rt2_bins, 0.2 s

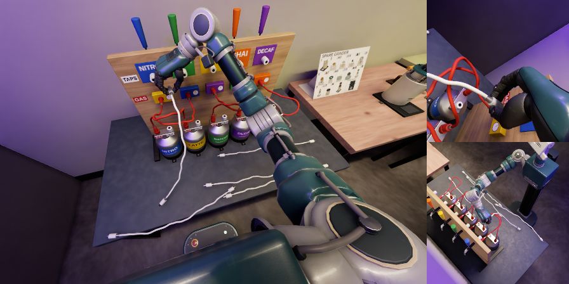R 590 2 398, 17 17 -97, -6 99 16, 11, tips 15 35 123, 23 61 125, 8 61 125, -10 43 55, -22 42 51. Base. Head -16 56. Camera 123 -23 720, 53 -15 -83, -28 -96 0

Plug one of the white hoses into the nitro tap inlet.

0 146 152 126 131 129 131 254 128 128 128 128 128 128 128 128 128 128 128 128 128 128 128 128 128 128 128 128
